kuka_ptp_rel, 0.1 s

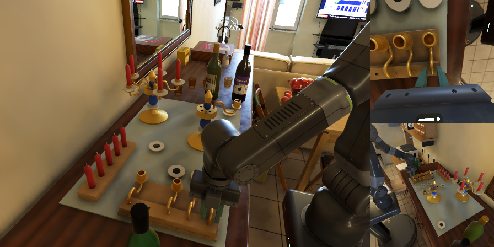R joints -31 22 105 3 52 120, 414 149 58, 0 5 -100, -100 1 0, 24. Torso joints 513. Base. Camera 408 521 563, 18 -82 -54, -97 -25 4

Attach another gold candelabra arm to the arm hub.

; hold
